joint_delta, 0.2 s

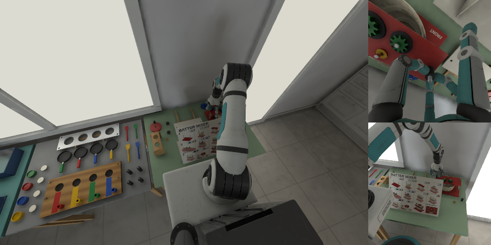R joints 25 59 79 0 41 -93, 625 -259 944, 0 0 -100, 37 93 0, 15, tips 0 -15 132, 98 -32 142, 10 13 132, -8 12 132, -90 -30 145. Torso joints 860. Base. Camera 12 165 1794, 54 -16 -83, -28 -96 0

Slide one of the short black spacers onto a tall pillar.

R500507497500496500486t500507496i502499498m496495496r503496496l500500500 B500500500
